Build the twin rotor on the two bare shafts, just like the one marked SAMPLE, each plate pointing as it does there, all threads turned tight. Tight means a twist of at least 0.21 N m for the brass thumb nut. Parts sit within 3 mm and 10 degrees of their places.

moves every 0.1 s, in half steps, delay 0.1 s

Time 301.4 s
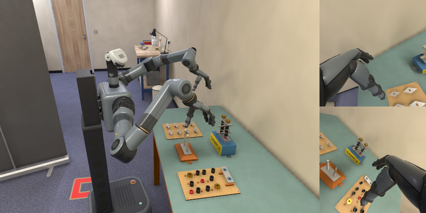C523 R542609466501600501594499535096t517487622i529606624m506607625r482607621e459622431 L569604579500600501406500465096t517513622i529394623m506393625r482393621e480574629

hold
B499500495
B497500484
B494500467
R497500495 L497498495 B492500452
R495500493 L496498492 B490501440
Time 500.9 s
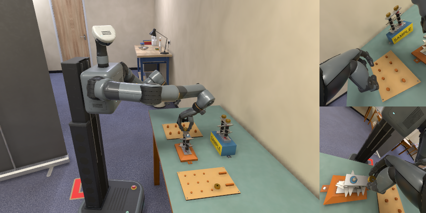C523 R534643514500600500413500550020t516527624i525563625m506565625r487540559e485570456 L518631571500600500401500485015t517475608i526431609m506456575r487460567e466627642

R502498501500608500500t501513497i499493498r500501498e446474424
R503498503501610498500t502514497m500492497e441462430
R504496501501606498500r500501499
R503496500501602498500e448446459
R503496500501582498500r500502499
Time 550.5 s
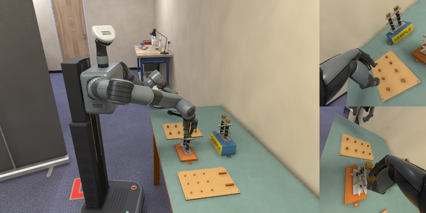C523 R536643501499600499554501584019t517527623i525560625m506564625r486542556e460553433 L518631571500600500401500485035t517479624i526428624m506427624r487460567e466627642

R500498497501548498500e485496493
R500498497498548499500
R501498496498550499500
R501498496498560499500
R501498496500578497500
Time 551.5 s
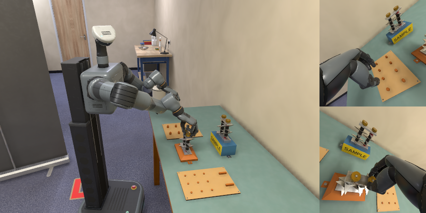C523 R537643501500600501592501461019t517526623i525560625m506564625r486542556e470563438 L519631571500600500401500485035t517479624i526428624m506427624r487460567e466627642

R497500497499610502500e566512565
R495498496497592500500
R497498497497550500500
hold
Rt501512497i500496498m500494497
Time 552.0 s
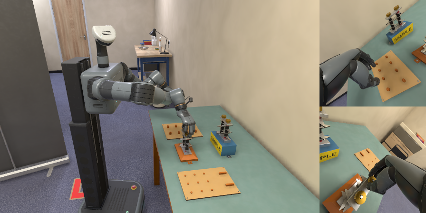C523 R537643500500600500541500409019t516526624i525559625m506563625r486542556e480566449 L519631571500600500401500485035t517479624i526428624m506427624r487460567e466627642

hold
Rt500508498i500497499m500496498
R500498497500496500500t500502500i500499500m500499500
Rt500499500i500501500m500501500
R498498499500496500500t500499500i500502500m500502500
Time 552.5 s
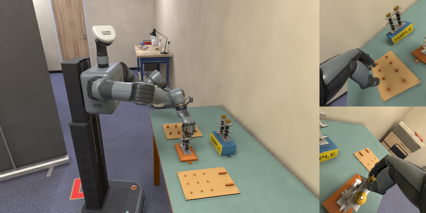C523 R537643500500600500543500410021t516524624i525559625m506563625r486542556e480566449 L519631571500600500401500485035t517479624i526428624m506427624r487460567e466627642

R498500499500496500500t500499500i500503500m500503500
R498500499500496500500t500498499i500503500m500503500
R500500500500480500500t500495499i501509500m500506500r500499503
R502500501500438500500i501511500r500498506
R502500501500404500500t500499500i501509500m500504500r500497507e448482447
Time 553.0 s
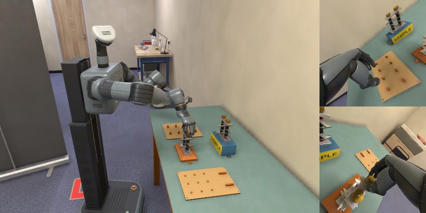C523 R537643500500600500555500416031t517520623i525567625m506568624r487542558e477565445 L519631571500600500401500485035t517479624i526428624m506427624r487460567e466627642

R499498502500392500500t500503500i500503500r500499506
R499498502500390500500i500499500r500500504
R500500500500390500500r500501503e428486449
R500498500502394501500r500500502
R499498502502402501500
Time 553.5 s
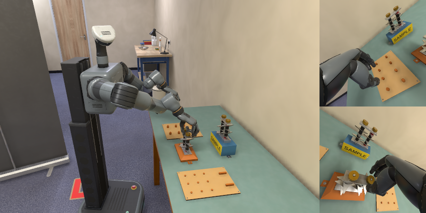C523 R536643501499600499600501502033t517522623i526572625m506571625r487540566e460560431 L518631571500600500401500485035t517479624i526428624m506427624r487460567e466627642

R499498502503408500500e478464498
R500496503503424500500
R503494503503444500500
R502498501501452498500
R501498498500454500500e514484514
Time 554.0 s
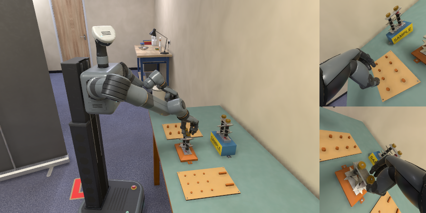C523 R536643501499600500574501567033t517522623i526571625m506571625r487540567e459551433 L518631571500600500401500485035t517479624i526428624m506427624r487460567e466627642

R501500498500454500500
R497502500500446500500
R496500499499440502500
R497498500500436503500
R497500500500424503500
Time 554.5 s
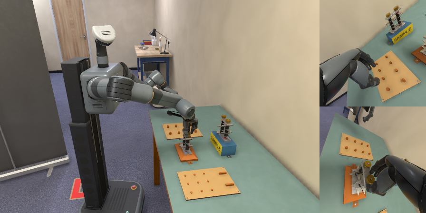C523 R536643500501600499533501594033t517522623i526571625m506571625r487540567e463559433 L518631571500600500401500485035t517479624i526428624m506427624r487460567e466627642

R497502500500406500500e553544531
R498502499500394500500
R498500499499390502500e567534560
R497502497499390502500
R500502497499390502500e564524576
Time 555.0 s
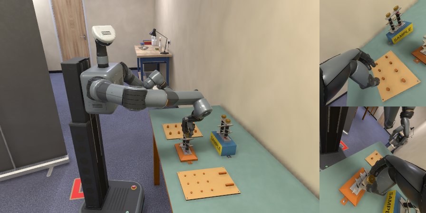C523 R536643500501600501444500583033t517522623i526571625m506571625r487540567e478570446 L519631571500600500401500485035t517479624i526428624m506427624r487460567e466627642

R498502496496390502500
R500500497496390499500e540508567
R501500498497420500500
R501498498497464500500
hold
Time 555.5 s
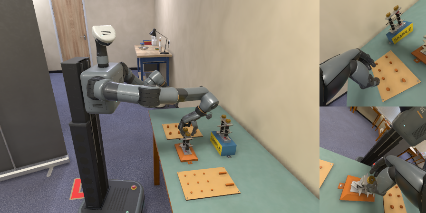C523 R536643500500600501401500511033t517522623i526571625m506571625r487540567e487572459 L519631571500600500401500485035t517479624i526428624m506427624r487460567e466626642

hold
hold
hold
Rt500502501i500497500m500497500
R500500500500504500500t500504501i500495500m500495500
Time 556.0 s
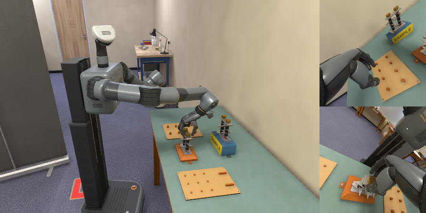C523 R536643499500600501400500509033t517522623i526571625m506571625r487540567e487572460 L518631571500600500401500485035t517479624i526428624m506427624r487460567e466626642

Rm500495500
Rt500505500i500495500m500495500
Rt500506500i500495500m500495500
Rt500501500i500495500m500495500
Ri500495500m500500499
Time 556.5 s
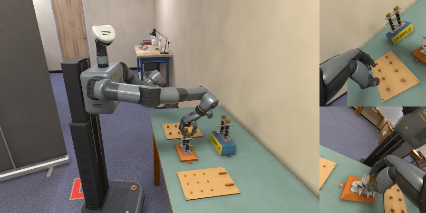C523 R536643499500600501401500511022t517526624i525564625m506565625r487540567e487572459 L518631571500600500401500485035t517479624i526428624m506427624r487460567e466626642

Rt500505499i500499500m500498499
Rt501511498i500498499m500496499r500500499
Rt501515496i500496498m500494498r500500497
Rt501513497
Rr500500497
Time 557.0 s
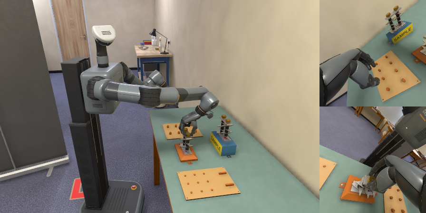C523 R536643499500600501401500511020t517527624i525562624m506565625r487540564e487572459 L519631571500600500401500485035t517479624i526428624m506427624r487460567e466626642

Rr500500497
R499500502500508500500t501511497r500500497
R499500502498546499500e489494478
R499500502498588499500r500500497
R499498502500606500500e460488436
R500498500502610501500t501513497i500495499m500493498r500501497
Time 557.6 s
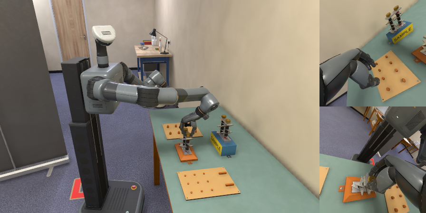C523 R536643500501600499415501553020t517528624i525562624m506565625r487540560e482571450 L518631571500600500401500485035t517479624i526428624m506427624r487460567e466627642

R502498501501610498500t501514496i500494498m500492497e438472428
R504498501501610498500t501515496m500491497
R504496501501610498500r500501499e432458444
R503496500501608498500
R501498498501588498500r500501499
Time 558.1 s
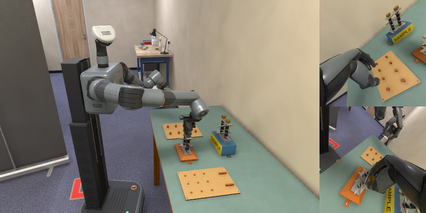C523 R536643501500600499503501600019t516528624i525562624m506565625r487542557e465561435 L518631571500600500401500485035t517479624i526428624m506427624r487460567e466627642

R503496500501570498500
R504496498500562497500e479450501
R504496498500558497500
R504496498500550497500
R501498498501546498500e487496494
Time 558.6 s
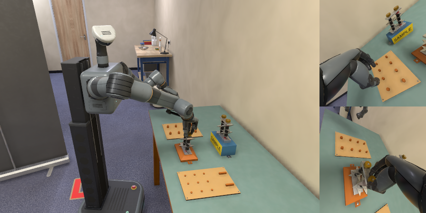C523 R536643501499600499562501579019t516529624i525563624m506566625r486542556e460550434 L518631571500600500401500485035t517479624i526428624m506427624r487460567e466626642

R500498497500544500500e482530478
R500498497498544499500
R501498496498554499500
R501498496500574497500
R503498497500588497500
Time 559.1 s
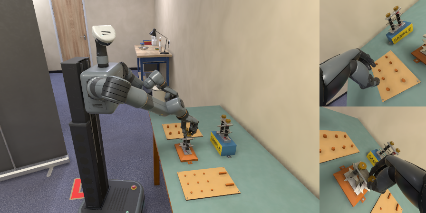C523 R536643501499600499591501542019t517528624i525563624m506565625r486542556e457558430 L518631571500600500401500485035t517479624i526428624m506427624r487460567e466626642

R503498497501598498500e541518523
R501500498501606498500
R500500500500610500500
R498500499500612500500e572510560
R497500497499610502500
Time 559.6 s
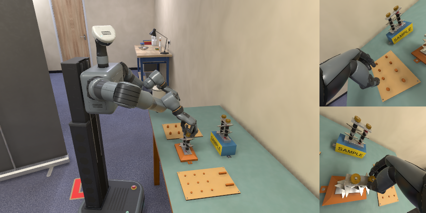C523 R537643501500600501586501448019t517528624i525563624m506565625r486542556e472563440 L519631571500600500401500485035t517479624i526428624m506427624r487460567e466627642

R497500497499602502500
R497500497497562500500
R497498497497522500500e511498515
hold
hold
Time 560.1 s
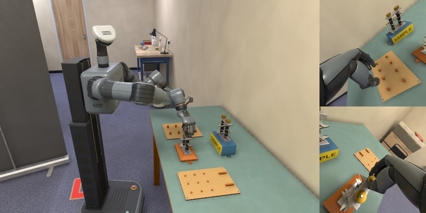C523 R537643500500600500541500409019t517528624i525562624m506565625r486542556e480565449 L519631571500600500401500485035t517479624i526428624m506427624r487460567e466627642

hold
Rt501514497i500495499r500501500 Lt500499500
R500500497500496500500t501507499i500498500m500496499 Lt500497500m500501500r500500499
R500500497500494500500t500501500i500501500m500501500r500499500 Lt500493499i500502500m500503500r500500498
Rt500500499r500499500 Lt499500500i500501500m500501500r500500499
